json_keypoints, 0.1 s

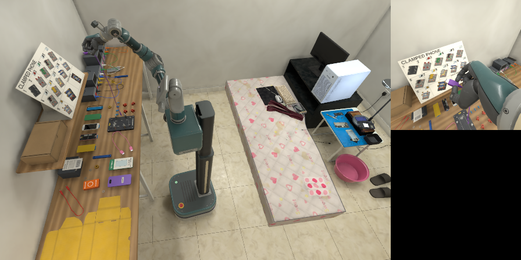R 462 -458 626, 58 39 -71, 62 -78 7, 4, tips 18 34 107, 18 60 108, 6 45 62, -11 44 55, -23 43 50. Base. Camera 137 704 1305, -15 -58 -80, -97 25 -1
{"arm": {"points": [391.9, -505.2, 711.3, 454.1, -448.4, 625.0, 469.1, -467.3, 626.7], "thumb": [17.8, 33.6, 106.6], "index": [18.0, 60.2, 108.2], "middle": [6.3, 45.2, 61.8], "ring": [-10.6, 43.6, 55.2], "little": [-22.8, 42.5, 50.1]}, "base": [0.0, 0.0, 0.000]}

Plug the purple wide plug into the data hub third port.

{"arm": {"points": [391.6, -506.8, 710.8, 455.2, -451.5, 624.7, 467.5, -467.1, 626.1], "thumb": [18.8, 42.8, 101.7], "index": [19.7, 51.2, 103.3], "middle": [6.3, 45.3, 62.2], "ring": [-10.8, 43.7, 55.1], "little": [-22.4, 42.6, 50.0]}, "base": [-1.2, -8.4, 0.000]}
